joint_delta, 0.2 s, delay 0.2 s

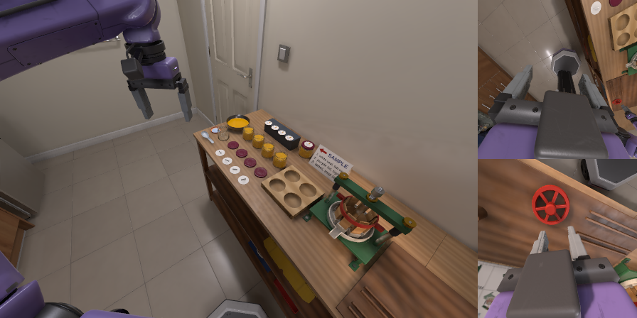R joints 154 38 -92 128 73 -36 55, 13 -555 105, 1 1 -100, 31 95 1, 42. L joints 152 34 48 82 -1 -122 75, 493 228 482, 0 0 -100, 0 -100 0, 94. Torso joints 810. Base. Camera 130 9 709, 70 8 -71, 11 -99 0

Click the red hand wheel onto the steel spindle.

R484601484470624499402500 L499501500501498501499500 T501 B500500500
